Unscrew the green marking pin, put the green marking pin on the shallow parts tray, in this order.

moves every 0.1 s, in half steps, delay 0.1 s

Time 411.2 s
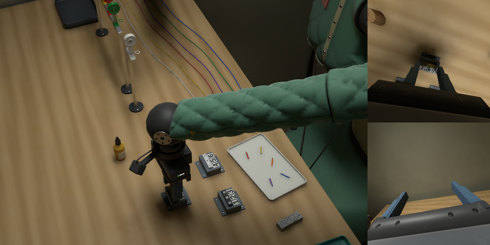C545 R438679563417507444445514583110e473749694 L485764461500600500468500595044e604664443

L503496503500618500500
L503496501500618500500
L501496502500618500500
L501496502498618501500
L502496504498616501480
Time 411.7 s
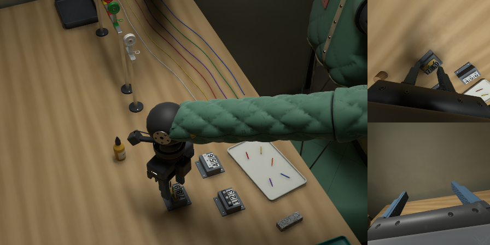C545 R438679563417507444445514583110e473749694 L485763461500600500567500574044e606674438

L502498504500616500500
L501496502500614500500
L503496501500590500476
L503496501498544501500
L502496504498512501500
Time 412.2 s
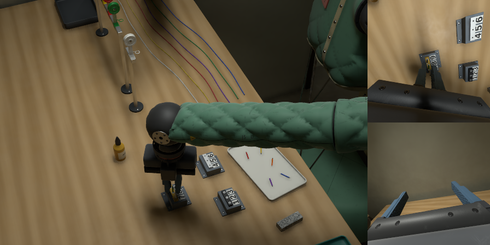C545 R438679563417507444445514583110e473749694 L485764461500600500599500485003e607680435

hold
L502496504500476500500
L503496503500432500500
L503496503502398499500
L501496502502386499500
